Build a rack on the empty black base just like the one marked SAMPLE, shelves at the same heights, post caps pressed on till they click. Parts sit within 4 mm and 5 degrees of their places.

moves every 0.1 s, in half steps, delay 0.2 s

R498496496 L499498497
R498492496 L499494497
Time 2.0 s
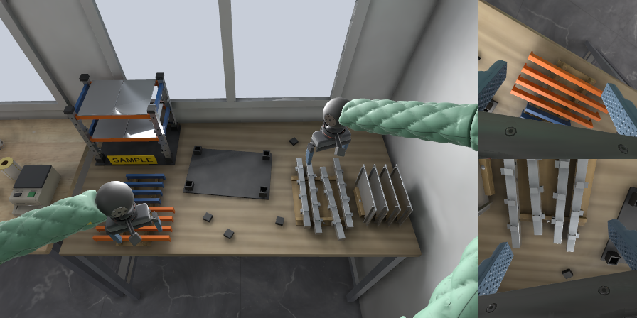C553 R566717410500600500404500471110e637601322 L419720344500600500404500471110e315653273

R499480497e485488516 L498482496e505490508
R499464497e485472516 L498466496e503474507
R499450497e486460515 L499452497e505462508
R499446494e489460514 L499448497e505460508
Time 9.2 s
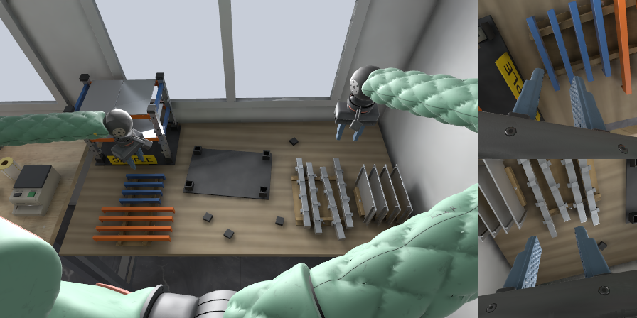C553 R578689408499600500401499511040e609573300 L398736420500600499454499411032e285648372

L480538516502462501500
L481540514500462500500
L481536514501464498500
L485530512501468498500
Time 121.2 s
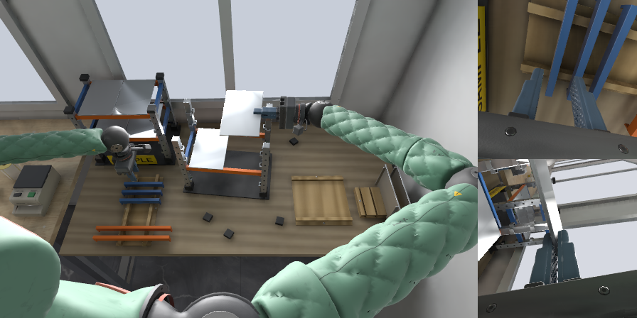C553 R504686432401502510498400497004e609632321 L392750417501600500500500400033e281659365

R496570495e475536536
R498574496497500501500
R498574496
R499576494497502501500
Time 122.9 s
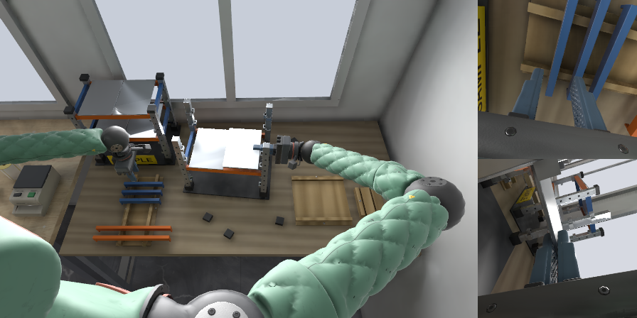C553 R506728430401500511500400505004e600653329 L392750417501600500500500400033e281659365

R500510500
R497510501
R498506503
R498502503502500501500
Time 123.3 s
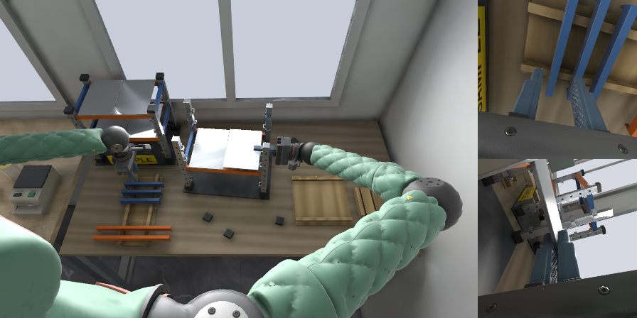C553 R506730431401500512501400506004e599654329 L392750417501600500500500400033e281659365

R499500502504500500500
R498502499507500500500e483508520
R499502497507500500500e483508520
R499502497506500499500e484510518
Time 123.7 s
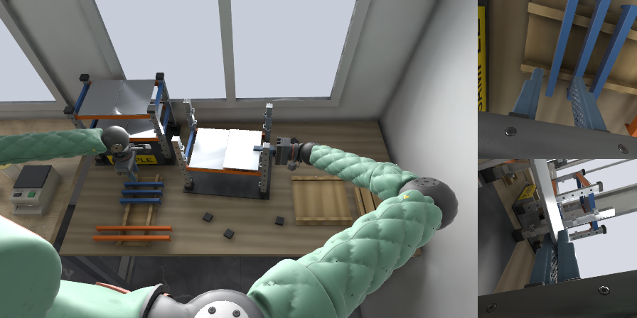C553 R506732432401500511501400503004e598655330 L392750417501600500500500400033e281659365

R498504496e485518512
R498502496e486518510
Re486512515
hold
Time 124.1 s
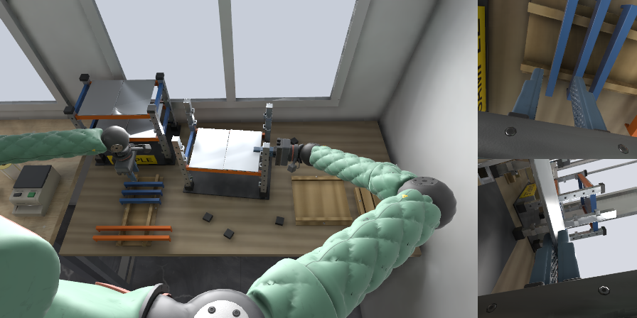C553 R506733432401500511500400500004e598656330 L392750417501600500500500400033e281658365

hold
L511512498499500490500
L524526499499500478500
L533536497502502471500
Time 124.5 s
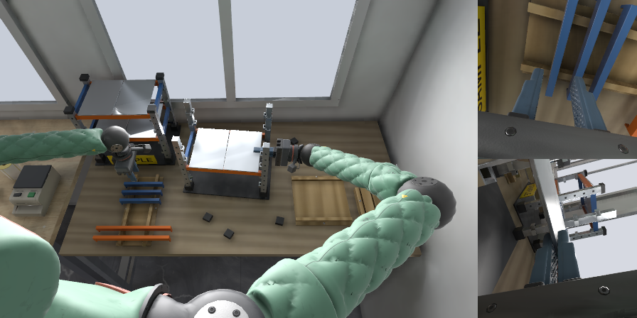C553 R506733432401500511500400500004e598656330 L393751417503600500500500400033e281659365

L534540498501502468500
L525544497502500475500
L513544499501500484500
L506536499
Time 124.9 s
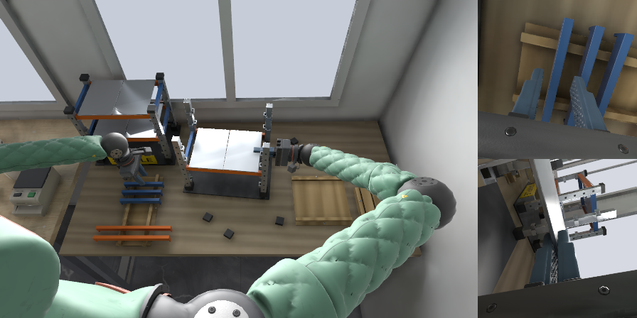C553 R506733432401500511500400500004e598656330 L399760417522597500499500400033e280666361

L501528498
L500516496
hold
L498498499
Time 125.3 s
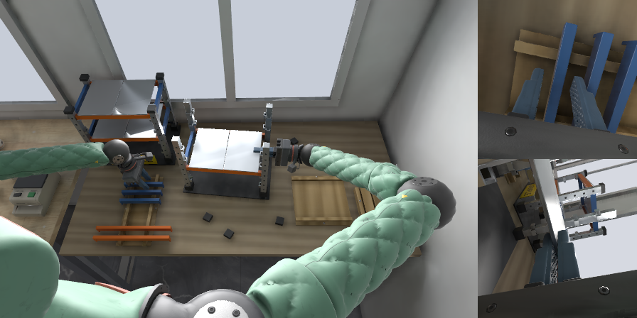C553 R506733432401500511500400500004e598656330 L400767416526597499499500400033e281670360

R498498496500500500510 L498498499500500500468
R497498498500500500509
hold
hold
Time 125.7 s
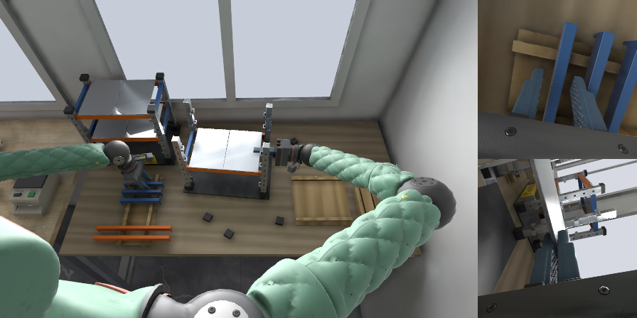C553 R506733432401500511500400500014e598656331 L400767417526597499499500400020e281670360

R499496497
hold
R502496497 L498494499
R509496496 L498484499
R522496495 L499470497
R535496494501502498500 L500454496e500478512
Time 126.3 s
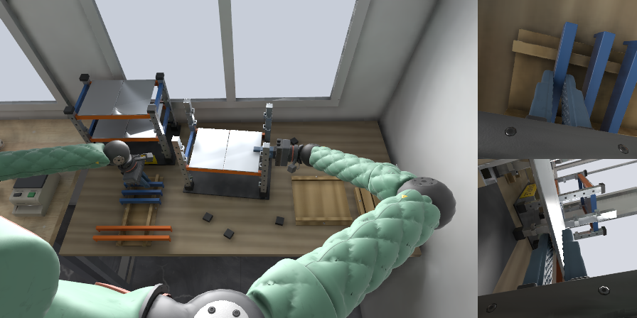C553 R507733432401500511500400500013e598656330 L400766417526597499499500400011e281669360

R543498492499506497500 L502440494500502500500e498476511
R546498491498516492500 L508424491501508503500e500472514
R544496490498524489500 L515416481501514503500
R545494488497530486500 L521402478502522504500
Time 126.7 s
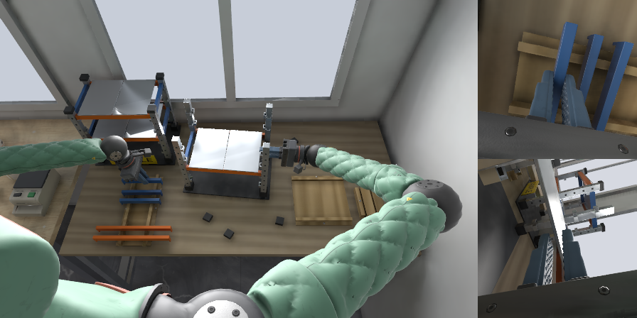C553 R514733431401501515499400501013e602654325 L400756416525597499498500400011e279664361

R545496488496534483500 L525396471501528506500
R545498488495534482500 L530392472502532508500
R546498491494534484511 L530394472500534507500e525456539
R544496490492534486500 L530396474501534506500e528456539
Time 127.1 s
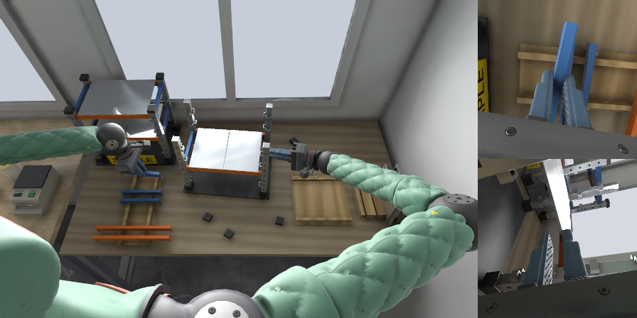C553 R524733429408513536488401505013e611649311 L406736411522598497481501402011e280656365

R545496488491536485500 L534392476501534506500e533456542
R546496487491536485500 L540396478501534506500e542462546
R546498487490536486500 L545398481500534504500e549458550
R546496487489536488500 L554402489500534504500e562460556
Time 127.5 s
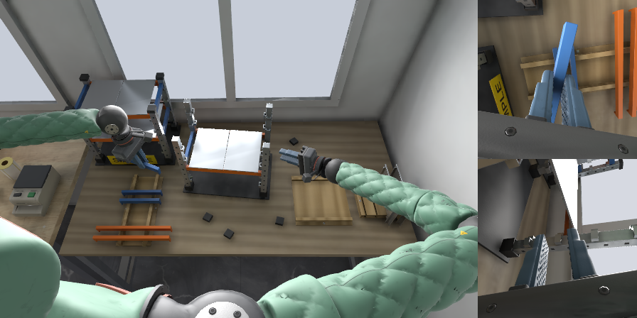C553 R534733427422525557480403515024e617645298 L413714406516599494457501410011e285646372

R547496485489536488500 L563410497498534506500
R545496486489534488500 L572424505497532505500
R542496486488532490500 L574438514498530503500
R534496488490526494500 L563456516499524502500
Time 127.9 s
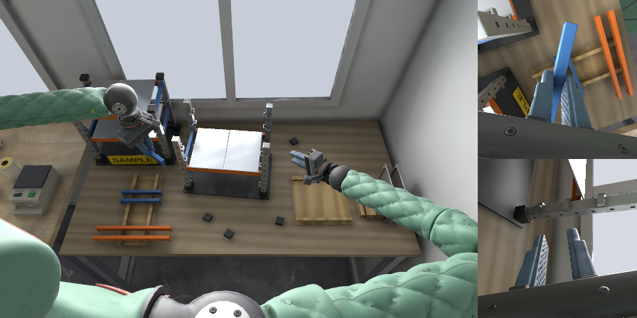C553 R545733424441537572477407529024e621645285 L425695405510599490436499423011e298638383

R524498489492518495500 L546474513500518500500
R513498491495514497500 L533484511500512500500
R510494492495514497500 L529484511500512500500
R512498489495514497500e495536482 L533484511500512500500
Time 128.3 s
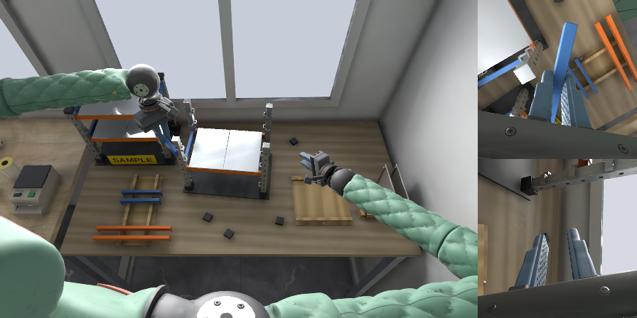C553 R552733423456545578478411539024e621649276 L438687408507599487425497434011e310635390

R520496491495516497500e494536480 L541486514499514502500
R525498487493518496500e494534480 L552488519499518502500
R526496488492520495500e494530484 L556488524499520502500
R530496486489524495500 L566488527499522502500
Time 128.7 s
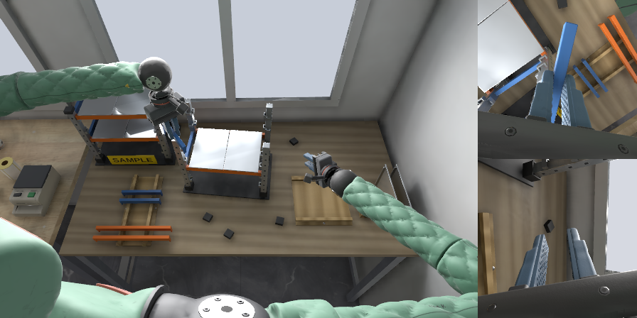C553 R556733421465549580481413545024e621655269 L446685411505599486419496442011e321634395

R538496484486530496500 L580488531499526502500
R545494481486532496500 L593490533497530501500
R546494479485534498500 L601490531497532501500
R547496478483536497500 L603492527496534502500
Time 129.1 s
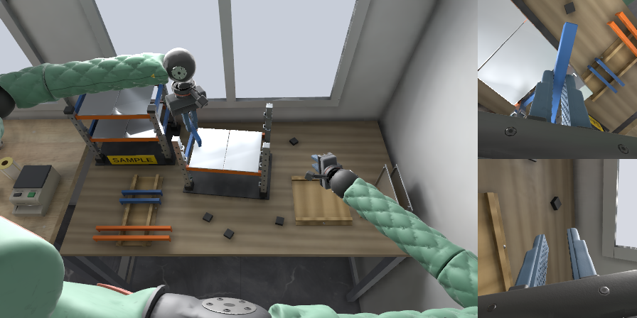C553 R564733418482557580488418556024e621657264 L462683418501599483410493458011e341632401

R545496477482536498500 L602494522496534500500
R545494477481536500500 L607496518496534500500
R545494477483536501500 L606496512496532500500
R544494476483536501500 L606498508496532500500
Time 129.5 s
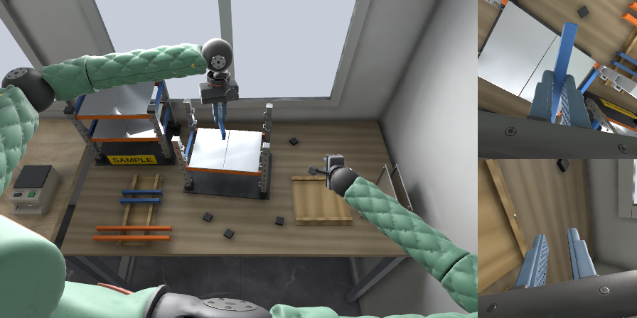C553 R575733414503567574503426567024e621656262 L485682424495598480402491481011e367631404

R544494476485534502500 L606500505496532500500
R544494476483534504500e497504519 L608502502496530500500
R544496476482534505500 L602506500496522500500
R544492476484536506500 L593514499497516498500
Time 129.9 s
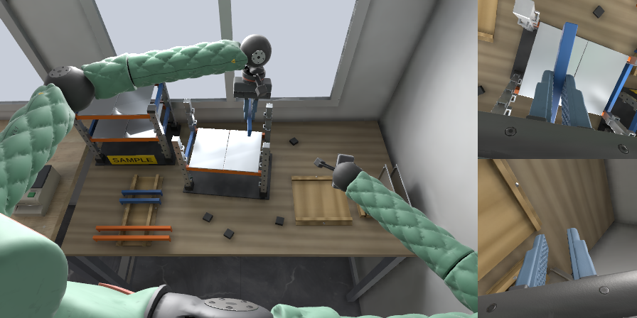C553 R584733410519575563522434572024e622654263 L508683426490597477401490505011e394631402

R542494475484536506500 L568528498
R541492476486536508500 L539544498
R541492476486536508500 L514562500
R539492475485536509500 L500572500
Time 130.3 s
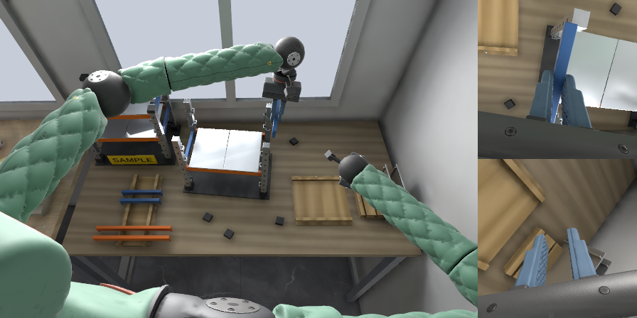C553 R594733405529583547544445571024e622653264 L526688426488596475402491515011e412633397

R539494475486534510500 L495574497
R541494476488534511500 L497574498
R542494475490536512500 L498574496
R539494475490536512500 L499574494
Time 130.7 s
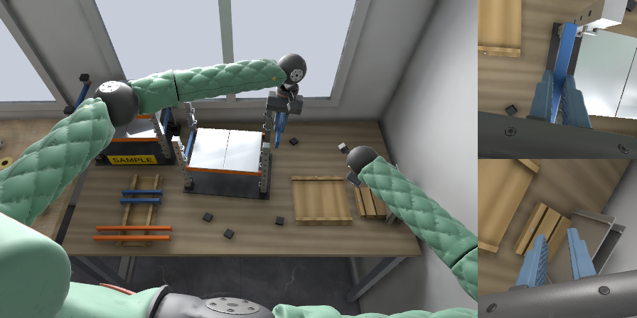C553 R603732400532590531565456561024e622653264 L527703426488596476401492515011e414641396

R536492477491532514500 L498568496
R532492480493530512500e492530509 L494562498
R528492482494528510500e483562504 L492552497500502500500
R525494483494526510500e475590498 L489546498
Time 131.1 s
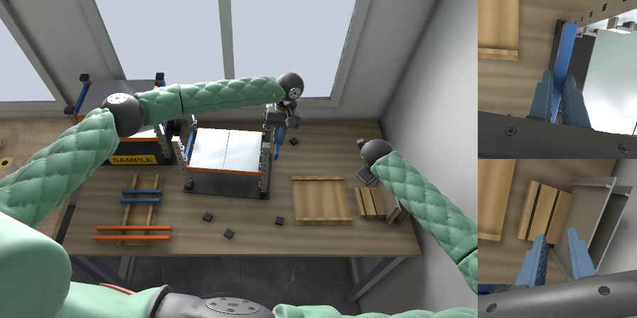C553 R612731395529594517582467546024e622653264 L528719426488596476401491515011e415649394

R526496481495526511500e468604499 L489538498502504501500
R530494479496528514500e457620501 L481530500503508499500
R536494477495532516500e445634508 L475520498501512498500
R536494477495536516500e434640518 L471510498500514500500
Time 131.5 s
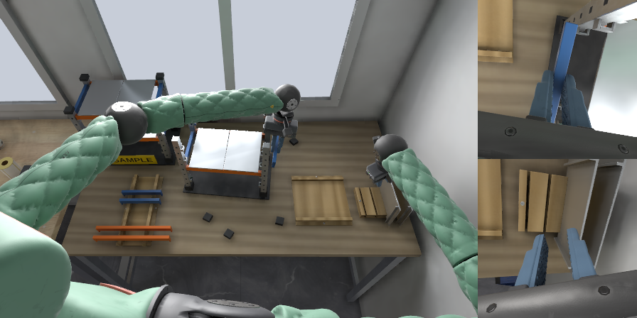C553 R617731392523597508592476530024e617669261 L526729426487596476402491517011e415653393

R534494479496534514500e430632529 L475502498499512502500
R528494482498528511500e438604534 L485496498
R520496487499522509500e450576537 L492496497500502500500
R509496494500512504500e470544533
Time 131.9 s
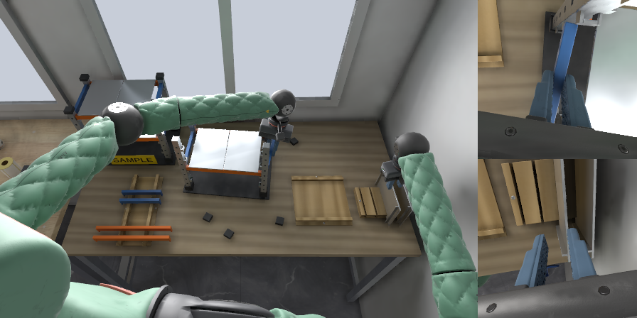C553 R626730388512599501599488507024e605694262 L521732426485596477404491526011e411654394

hold
hold
hold
hold
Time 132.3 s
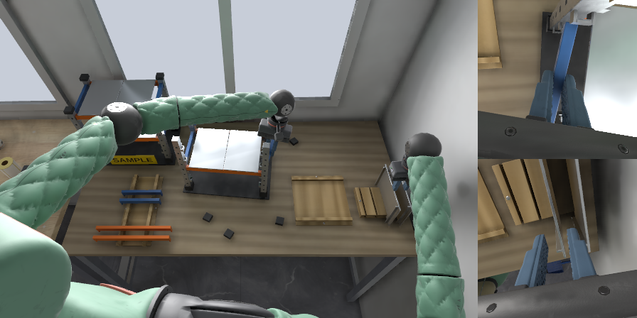C553 R628730387508600500600492499024e601699263 L521732426485596478404491526011e411654394

hold
L497496498
L494496498
hold
R497496498
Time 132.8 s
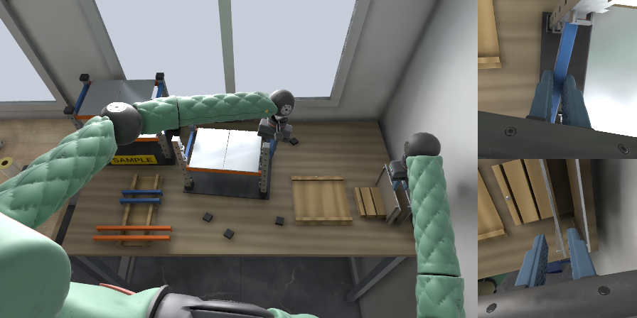C553 R628730387509600500600491499024e601699264 L521732426485596478404491526011e411654394

hold
hold
L499494497
L500494496498500499500
L499494487
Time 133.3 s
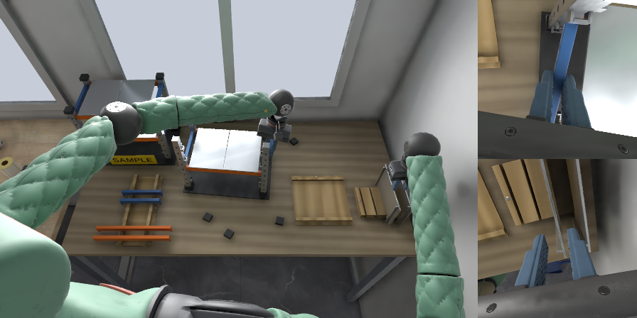C553 R628730387509600500600491499024e601699264 L520732426485596478404491526011e411654394

L495496482500498500500
L494496487501496498500
L495496492500494500500
L492496497500490500500
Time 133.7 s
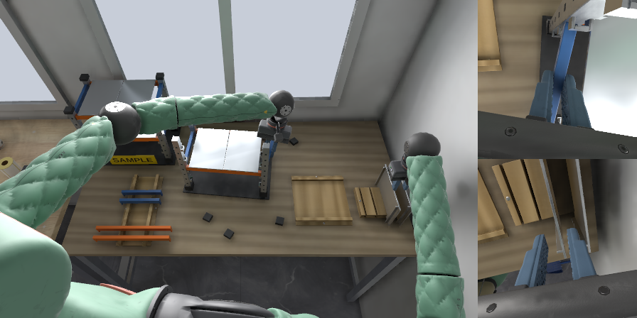C553 R628730387509600500600491499024e601699264 L520731424486596477403492525011e409654395

L489496498500484500500
L487496501500482500500
L489498502500486500500
L493498503500492500500
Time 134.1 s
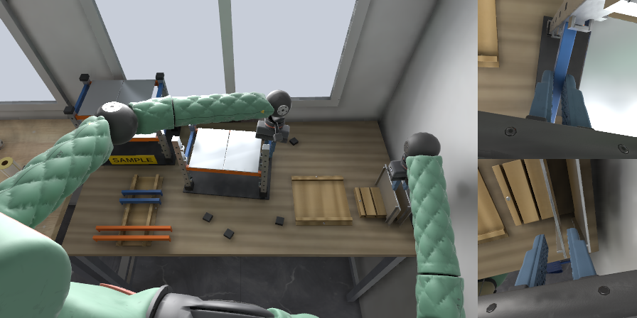C553 R628730387509600500600491499024e601699264 L519731425488596476402491515011e407655395

L496502502
L499508502
L498514499
L497518498
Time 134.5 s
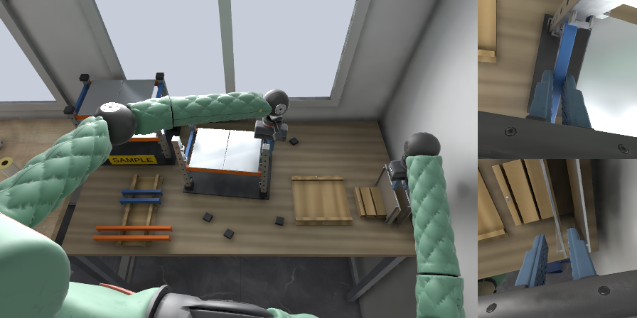C553 R628730387509600500600491499024e601699264 L518733426488596475401491512011e407656395

L497518498
L497510498
L497500498501500498500
hold
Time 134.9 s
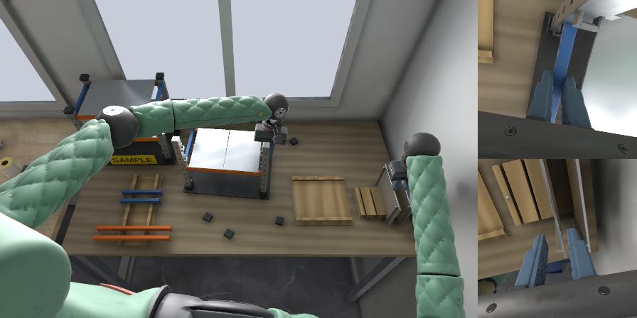C553 R628730387509600500600491499024e601699264 L518737426488596475401491511011e407658394

hold
L498498499500500500510
L499498497500500500508
hold
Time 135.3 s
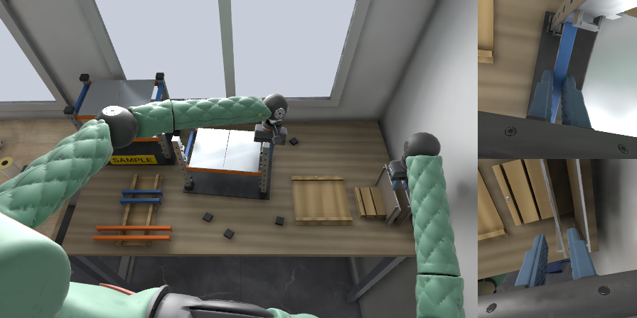C553 R628730387509600500600491499024e601699264 L518737426489596475401492511011e407658394

L497496498
L497494498
L497484498
L495472497
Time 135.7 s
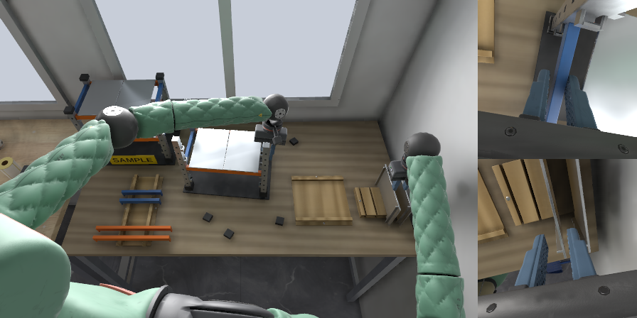C553 R628730387509600500600491499024e601699264 L518737426489596475401492511019e407658394

L489456495500496500500
L481442493501490498500
L465428488503482499500
L449424484503474499513
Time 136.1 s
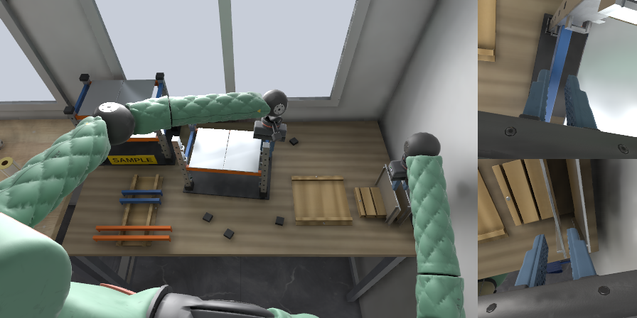C553 R628730387509600500600491500024e601699264 L517729425490596475401492508019e402654397

L437428477506470499500
L426442467506468499500
L419466456503468499500
L417490448503468499500
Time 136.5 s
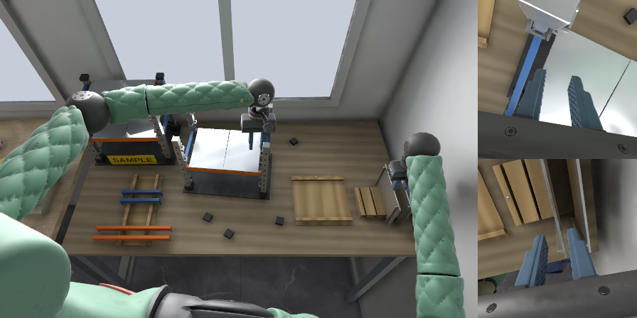C553 R628730387509600500600491499024e601699264 L504715420496597478401493487032e383648401

L417516440504466500500
L420532440504466500500
L421546438504466500500
L424550440504468500500
